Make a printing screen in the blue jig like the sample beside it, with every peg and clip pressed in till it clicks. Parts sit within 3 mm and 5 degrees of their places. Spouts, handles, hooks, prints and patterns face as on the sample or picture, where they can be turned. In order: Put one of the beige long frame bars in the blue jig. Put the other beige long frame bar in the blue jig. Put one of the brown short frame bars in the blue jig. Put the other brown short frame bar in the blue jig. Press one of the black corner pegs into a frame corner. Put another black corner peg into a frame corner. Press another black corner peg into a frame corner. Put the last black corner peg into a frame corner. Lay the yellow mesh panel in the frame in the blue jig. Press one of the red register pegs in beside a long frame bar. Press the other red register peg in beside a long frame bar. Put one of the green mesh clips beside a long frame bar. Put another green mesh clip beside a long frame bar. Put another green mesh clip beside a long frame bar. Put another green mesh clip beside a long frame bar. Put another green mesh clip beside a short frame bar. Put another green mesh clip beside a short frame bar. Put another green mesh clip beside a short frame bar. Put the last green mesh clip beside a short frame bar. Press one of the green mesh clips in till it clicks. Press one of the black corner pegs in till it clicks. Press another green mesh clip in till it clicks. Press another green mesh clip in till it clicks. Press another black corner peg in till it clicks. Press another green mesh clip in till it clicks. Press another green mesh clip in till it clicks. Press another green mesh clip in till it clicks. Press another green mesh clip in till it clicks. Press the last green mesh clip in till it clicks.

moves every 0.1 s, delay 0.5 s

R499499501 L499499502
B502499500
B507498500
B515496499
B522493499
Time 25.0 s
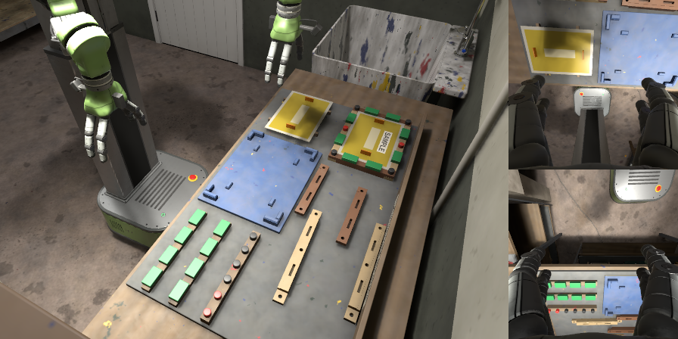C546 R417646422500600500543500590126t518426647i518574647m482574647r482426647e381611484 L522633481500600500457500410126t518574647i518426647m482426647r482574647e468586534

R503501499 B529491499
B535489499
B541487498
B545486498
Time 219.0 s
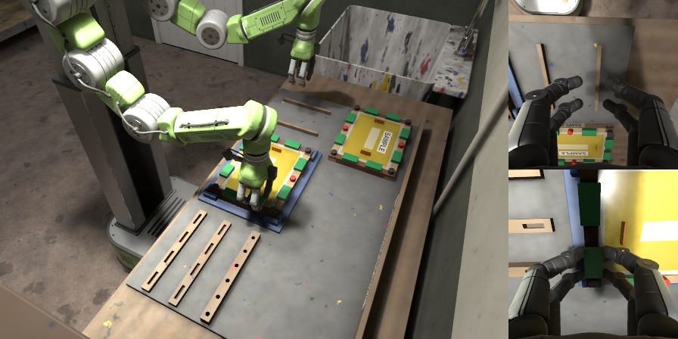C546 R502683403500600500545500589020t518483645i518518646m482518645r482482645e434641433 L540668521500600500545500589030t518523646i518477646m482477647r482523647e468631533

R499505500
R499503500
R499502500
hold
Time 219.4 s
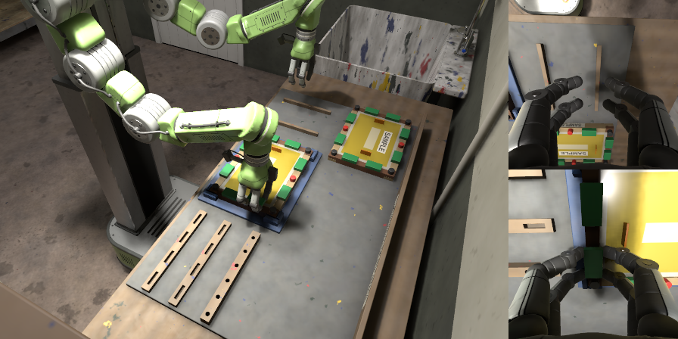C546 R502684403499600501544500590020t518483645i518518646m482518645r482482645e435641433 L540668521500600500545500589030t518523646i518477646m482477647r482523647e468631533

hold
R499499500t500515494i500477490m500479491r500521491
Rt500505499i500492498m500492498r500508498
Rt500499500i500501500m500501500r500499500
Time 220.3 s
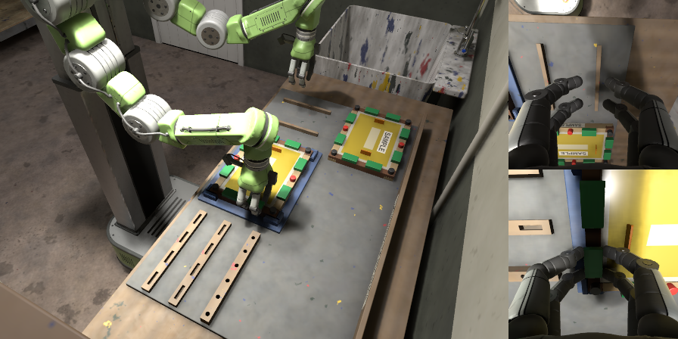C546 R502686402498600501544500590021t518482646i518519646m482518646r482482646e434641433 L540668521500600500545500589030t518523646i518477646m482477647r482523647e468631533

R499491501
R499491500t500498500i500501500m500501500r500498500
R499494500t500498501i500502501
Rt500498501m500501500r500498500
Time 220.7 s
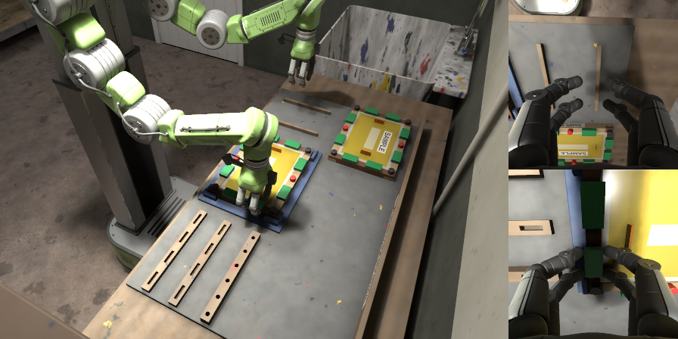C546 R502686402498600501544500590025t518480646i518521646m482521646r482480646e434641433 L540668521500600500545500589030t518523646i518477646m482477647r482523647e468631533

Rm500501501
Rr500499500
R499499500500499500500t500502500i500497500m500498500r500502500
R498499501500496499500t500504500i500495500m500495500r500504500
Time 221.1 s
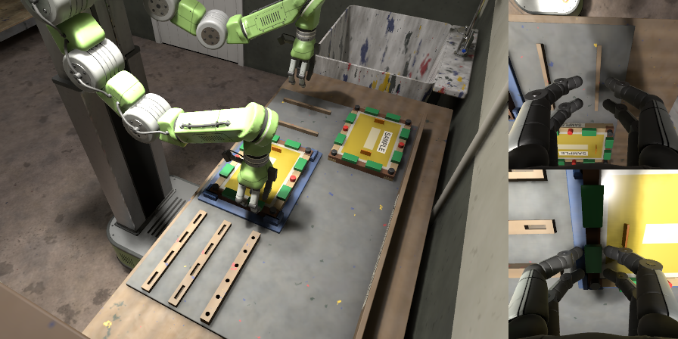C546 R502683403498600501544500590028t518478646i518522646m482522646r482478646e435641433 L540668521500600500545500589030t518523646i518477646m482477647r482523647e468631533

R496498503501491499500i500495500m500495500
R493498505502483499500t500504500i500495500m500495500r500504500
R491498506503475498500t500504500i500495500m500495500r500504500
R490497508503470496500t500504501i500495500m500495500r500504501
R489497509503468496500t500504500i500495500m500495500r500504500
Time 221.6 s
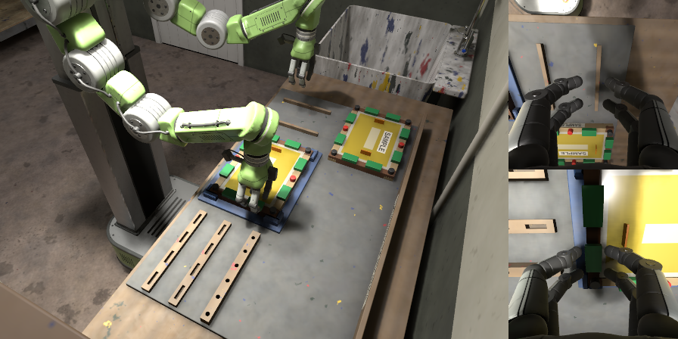C546 R502683403498600501544500590030t518477646i518523647m482523647r482477646e435640433 L540668521500600500545500589030t518523646i518477646m482477647r482523647e468631533

R488497509503467496500t500505500i500495500m500495500r500504500
R489497508503467495500t500505500i500495500m500495500r500505500
R489497508503468495500t500505500i500495500m500495500r500505500
R489497508503467495500t500505500i500495500m500495500r500505500
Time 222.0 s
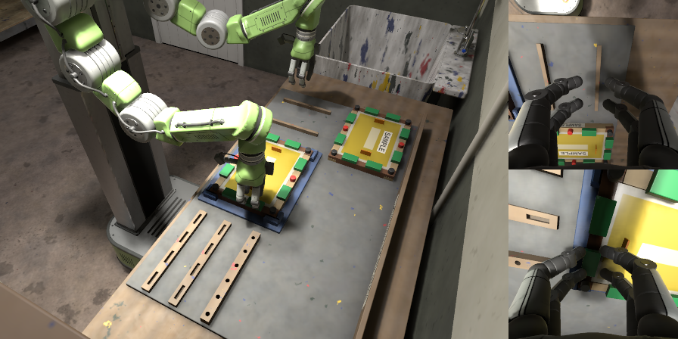C546 R499682405500600504515496599017t518483646i518516647m482516647r482483646e432641433 L540668521500600500545500589030t518523646i518477646m482477647r482523647e468631533

R489498509502467494500t500505500i500495500m500495500r500505500
R489498509502468493500t500505500i500495500m500495500r500505500
R489497508501469493500r500505500
R490497507501472494500t500512494i500482491m500483491r500516492
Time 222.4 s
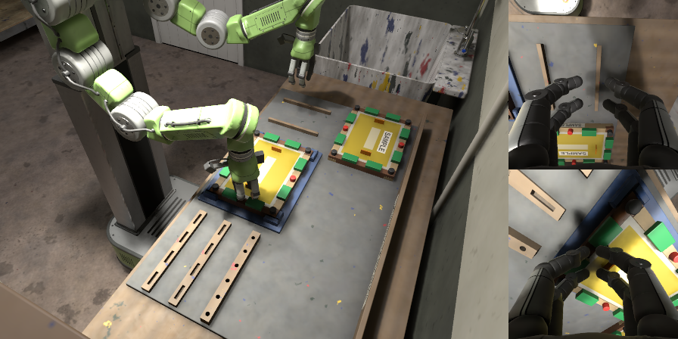C546 R495681408504600509473493596007t518488647i518511647m482511647r482487646e426641435 L540668521500600500545500589030t518523646i518477646m482477647r482523647e468631533

R493498505501480495500t500507497i500489495m500490495r500509496
R495499504501487497500t500504498i500493497m500494498r500505498
R498499502500494499500m500495498r500505498
R499500501500498500500
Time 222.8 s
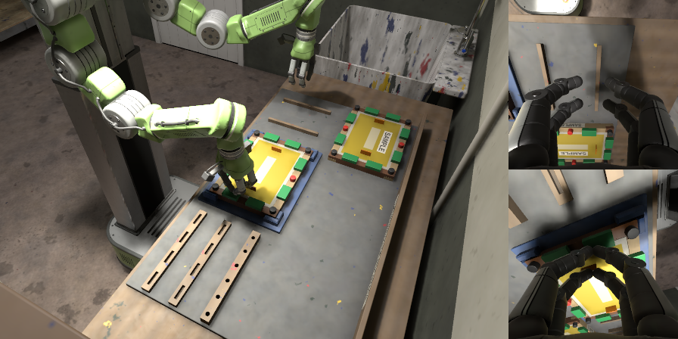C546 R490680412508599515427495568000t518494647i518507648m482506647r482492647e421641437 L540668521500600500545500589030t518523646i518477646m482477647r482523647e468631533

R499500500i500494497
Rt500504498
Rr500505497
R498502500
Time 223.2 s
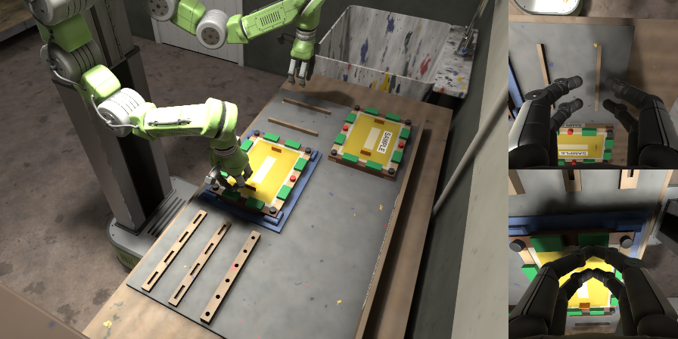C546 R488679414509598519411500546000t518494647i518506647m482505647r482493647e418641438 L540668521500600500545500589030t518523646i518477646m482477647r482523647e468631533

R497505500500501499500t500503498i500494497m500495497
R497511500r500505498
R496515501
R496516501i500495498
R495521502t500520489i500472483m500473482r500527483
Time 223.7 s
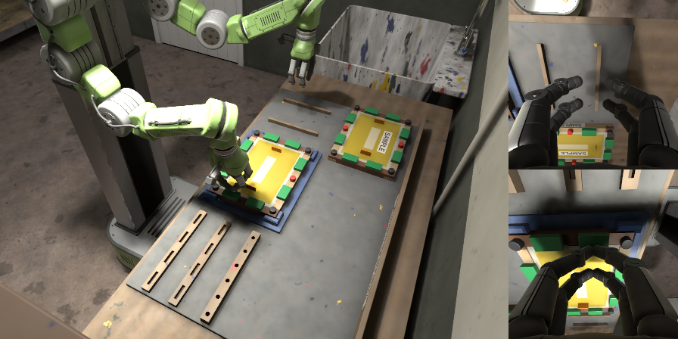C546 R488679415509598519411500545000t518494647i518506647m482505647r482493647e418640438 L540668521500600500545500589030t518523646i518477646m482477647r482523647e468631533

R494522501t500534475i500455461m500455459r500545460
Rt501541464i500448444m500449442r500552443
R495516502t501541465i500449445m500449444r500551445
R495508502t501540467i500449447r500551446
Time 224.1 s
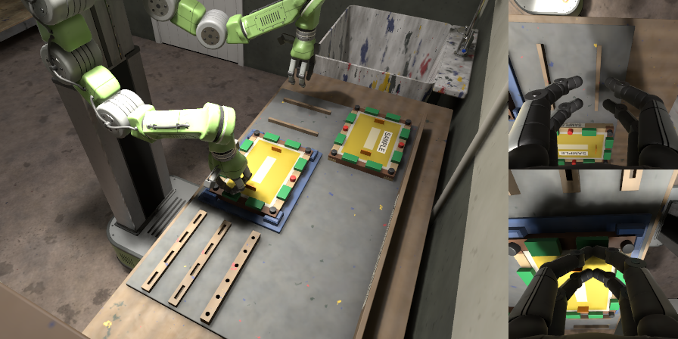C546 R487682414510598518411501545000t518494646i518506646m482505646r482493646e416642439 L540668521500600500545500589030t518523646i518477646m482477647r482523647e468631533

R495498502m500449445
R491489504t501498503i500500503m500501502r500501502
R480486511
R470491517t501501502
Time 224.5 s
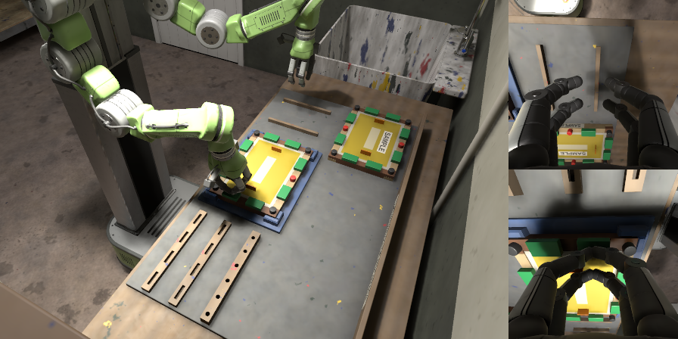C546 R488683414512598516411504545000t517496644i518504644m482503645r482495645e416643440 L540668521500600500545500589030t518523646i518477646m482477647r482523647e469631533

R474502515t500517491i500476486m500475486r500525486
R484510509t500533477i500456463m500455463r500545463
R493515503t500542463i500447440m500447440r500553441
R497515501
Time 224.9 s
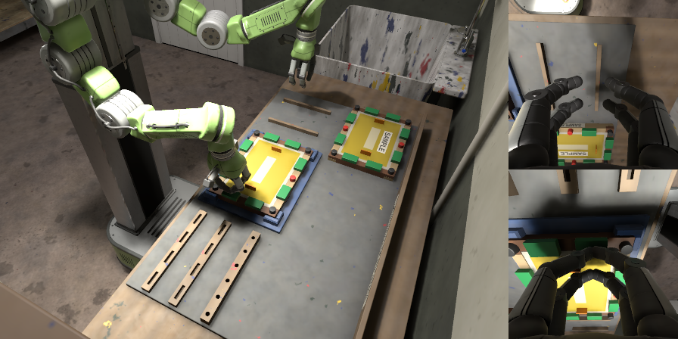C546 R486682415510598518411500545000t518495645i518505645m482504645r482494645e415642440 L541668520500600500545500589030t518523646i518477646m482477647r482523647e469631533

R498510501i500448443
R499505501t501539466i500447444m500448443r500552443
R502496504
R505489510
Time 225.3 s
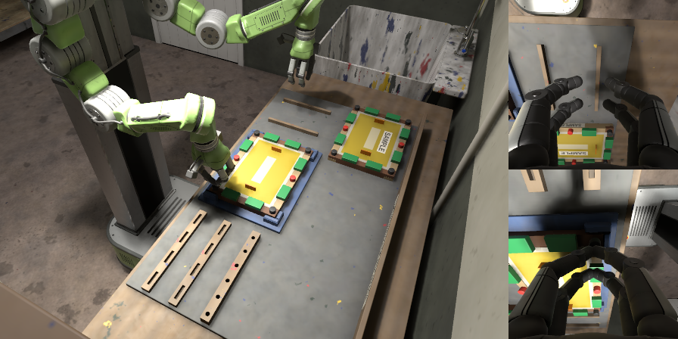C546 R477680420510598518411501545000t518495646i518505647m482505647r482495647e406643445 L540668521500600500545500589030t518523646i518477646m482477647r482523647e468631533

R512488524t500539466
R516494536
R514503533
R509509522
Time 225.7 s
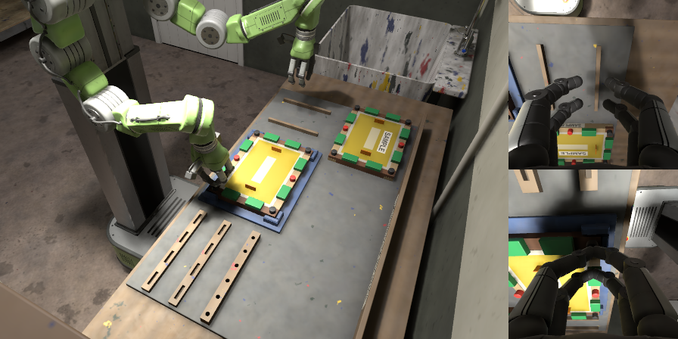C546 R476682421510598517411501546000t518496645i518505645m482504646r482495646e405644445 L540668521500600500545500589030t518523646i518477646m482477647r482523647e469631533

R502514510
R498516503
R495518500
R494521500
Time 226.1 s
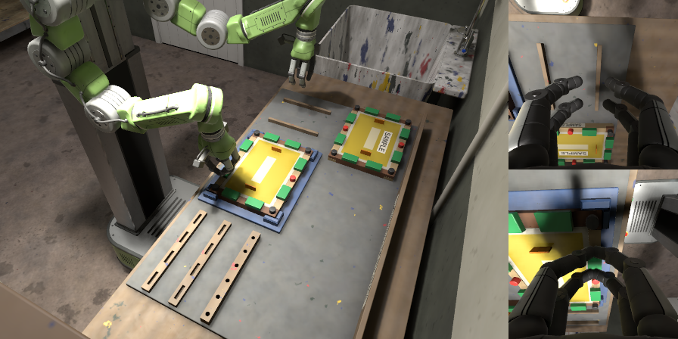C546 R481679430509598518411500545000t519497645i518505645m482504646r482495646e407643446 L540668521500600500545500589030t518523646i518477646m482477647r482523647e469631533

R495521500i500448445
R495519500t500539467i500448446
R497511499t500539468
R500502500i500449447
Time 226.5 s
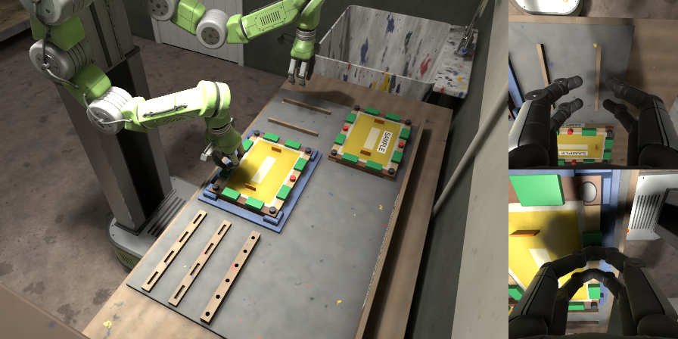C546 R483683436510598518411501546000t519497644i518505645m482504646r482495646e407645446 L540668521500600500545500589030t518523646i518477646m482477647r482523647e469631533

R503493505
R507486513
R512488525i500448446
R515495534
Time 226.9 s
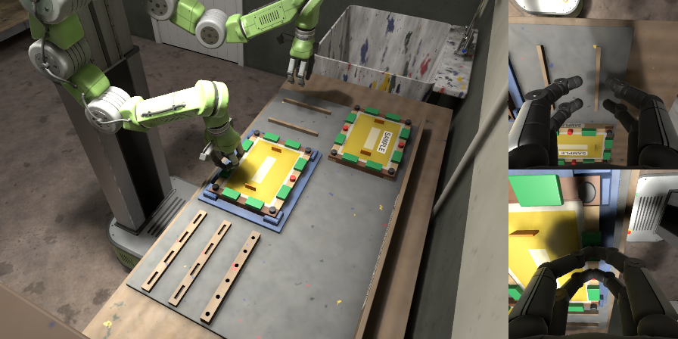C546 R483683436511598516411503546000t519495643i518504644m482504646r482495646e406646447 L540668521500600500545500589030t518523646i518477646m482477647r482523647e469631533

R511505527
R505512514i500448445
R500514504
R497512500
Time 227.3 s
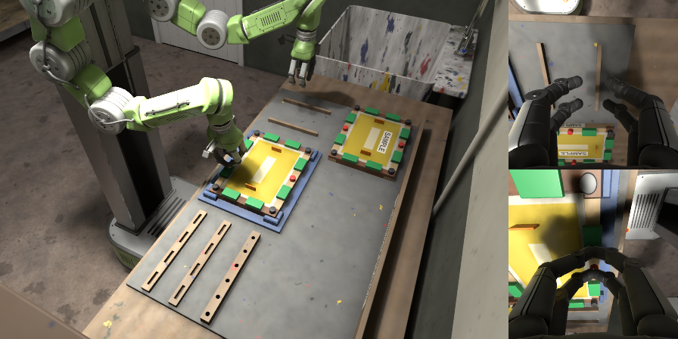C546 R485681438509598518411500545000t519496644i518504644m482504646r482495646e408645446 L541668520500600500545500589030t518523646i518477646m482477647r482523647e469631533

R497507499t500535473i500452455m500452451r500549452
R499502501t500539468i500449447m500449443r500551443
R503494505i500449446m500448443r500552443
R507487512
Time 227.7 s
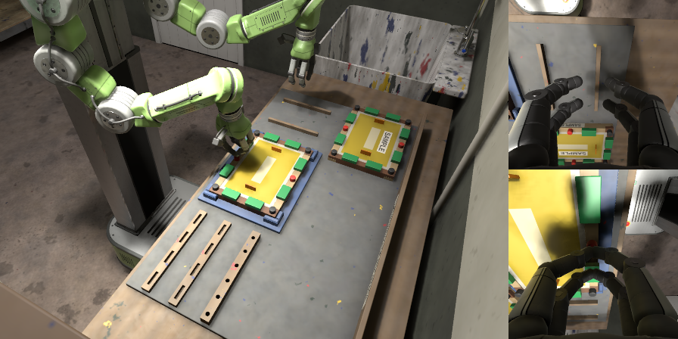C546 R489682449509598518411500545000t519496644i518504645m482504646r482495646e411646447 L540668521500600500545500589030t518523646i518477646m482477647r482523647e469631533

R513488524
R515497533
R512506527
R506512514
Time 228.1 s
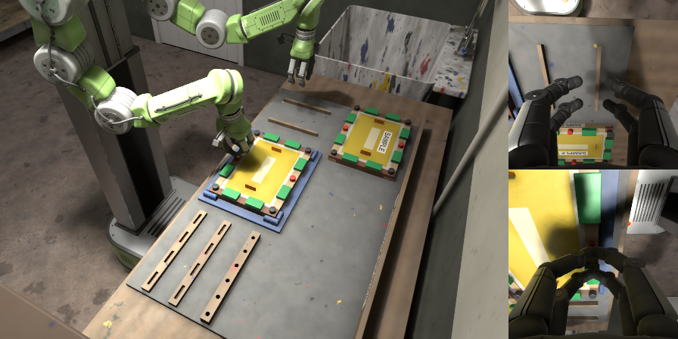C546 R490683450510598518411501546000t519495644i518504644m482504646r482495646e411646447 L540668521500600500545500589030t518523646i518477646m482477647r482523647e469631533

R500515504
R496516500
R494519499
R494521499i500449447
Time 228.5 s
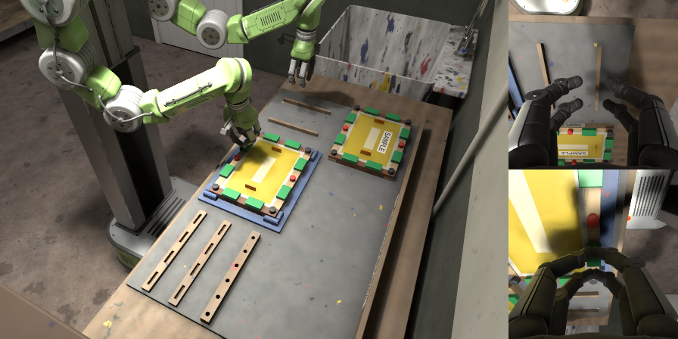C546 R495680459509598518411500545000t519495644i518504644m482504646r482495646e417645449 L540668521500600500545500589030t518523646i518477646m482477647r482523647e469631533

R495520499
R495516499
R497507499
R499497499t500495503i500502503m500500501r500501501
